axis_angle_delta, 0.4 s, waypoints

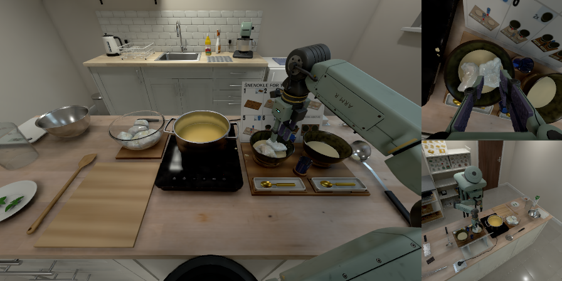R 667 -242 123, 12 -6 -99, 35 -93 10, 32. Base. Head 0 40. Camera 241 0 458, 76 0 -64, 0 -100 0

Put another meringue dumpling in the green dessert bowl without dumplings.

position: 0.9 4.1 3.5; rotation: 0.72 -0.58 0.38 1.3; gripper: 7.2
base: 0.0 0.0 0.0
